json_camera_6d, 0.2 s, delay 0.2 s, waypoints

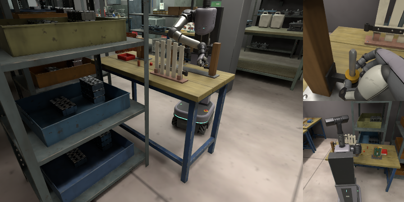R 414 -261 1400, 44 88 -17, -80 30 -52, 11, tips 14 20 91, 15 51 92, 6 37 55, -9 36 48. Base. Camera 1273, 1 -89 -46
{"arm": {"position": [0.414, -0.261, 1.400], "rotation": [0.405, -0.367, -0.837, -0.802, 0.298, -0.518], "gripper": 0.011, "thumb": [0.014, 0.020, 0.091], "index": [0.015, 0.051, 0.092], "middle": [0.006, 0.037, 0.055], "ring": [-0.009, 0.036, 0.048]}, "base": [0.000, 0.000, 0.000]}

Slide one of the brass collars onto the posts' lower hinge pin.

{"arm": {"position": [0.414, -0.258, 1.402], "rotation": [0.405, -0.367, -0.838, -0.802, 0.298, -0.518], "gripper": 0.000, "thumb": [0.014, 0.025, 0.089], "index": [0.016, 0.044, 0.089], "middle": [0.006, 0.037, 0.054], "ring": [-0.009, 0.036, 0.047]}, "base": [0.000, 0.000, 0.000]}
